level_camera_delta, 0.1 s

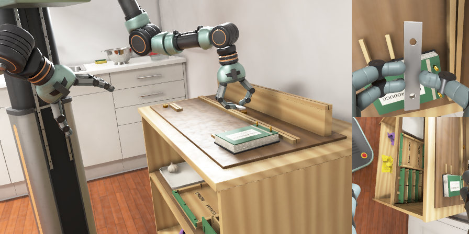R -239 180 773, 34 70 63, 70 -64 33, 126, tips 0 -75 146, 12 74 147, -12 74 147. L 172 283 1019, 12 99 2, 99 -12 12, 14, tips 0 18 130, 12 -13 130, -12 -13 131. Base. Camera 390, -3 28 96, 100 10 0

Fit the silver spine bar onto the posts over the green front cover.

R500500499500500500500 L500500499500500500486t500496498i500500500m500504499 B549465540
